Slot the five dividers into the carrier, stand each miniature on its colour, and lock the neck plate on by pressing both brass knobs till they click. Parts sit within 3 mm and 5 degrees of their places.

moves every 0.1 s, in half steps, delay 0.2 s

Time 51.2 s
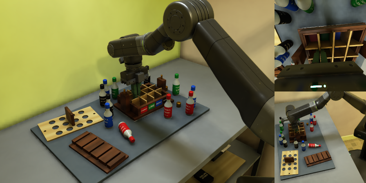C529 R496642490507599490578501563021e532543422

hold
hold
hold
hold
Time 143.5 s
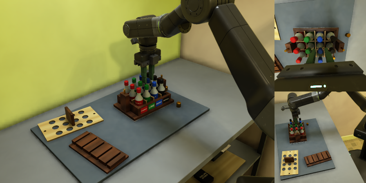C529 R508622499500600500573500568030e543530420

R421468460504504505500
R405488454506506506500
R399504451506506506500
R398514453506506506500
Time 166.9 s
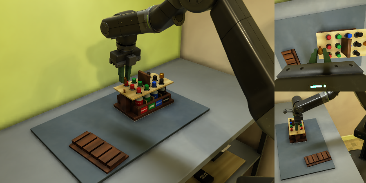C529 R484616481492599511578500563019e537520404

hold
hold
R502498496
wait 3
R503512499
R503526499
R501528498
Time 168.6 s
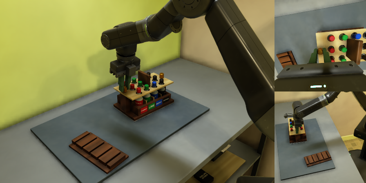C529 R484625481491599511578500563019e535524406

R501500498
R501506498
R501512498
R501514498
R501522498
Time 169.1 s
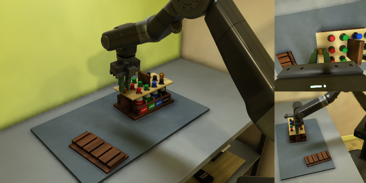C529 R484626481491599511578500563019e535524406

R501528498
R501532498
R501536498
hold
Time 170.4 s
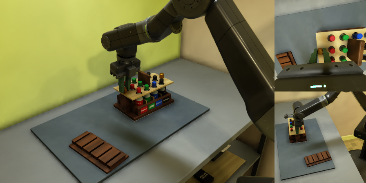C529 R484626481491599511578500563019e535524406

R501498498500500500508
hold
R501494498
R501478498
R504456497500500500540
R508428489500500500540
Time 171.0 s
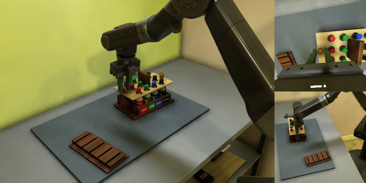C529 R484626481491599511578500563027e535524406

R516410474500500500540
R529408454500500500540
R540418437500500500540
R547432425500500500540
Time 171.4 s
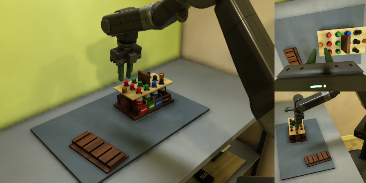C529 R487608476491599511578500563048e542514399

R549444422500500500540
R541458431498500499540
R532470449498500499540
R518484471500500500531
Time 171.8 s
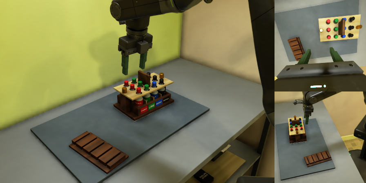C529 R495596462491599512578500563069e551504388

R508492486500500500500
hold
R501498498
hold
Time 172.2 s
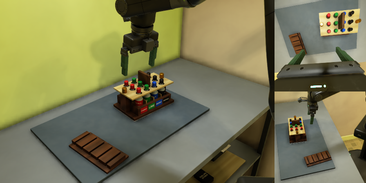C529 R498593456491599511578500563110e556500382

hold
hold
hold
hold
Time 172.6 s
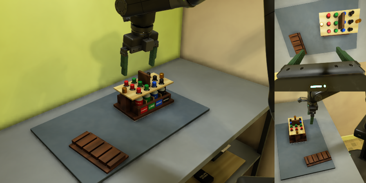C529 R498593457491599511578500563110e556500382

hold
hold
hold
hold
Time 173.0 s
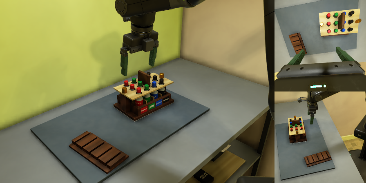C529 R498593457491599511578500563110e556500382

done
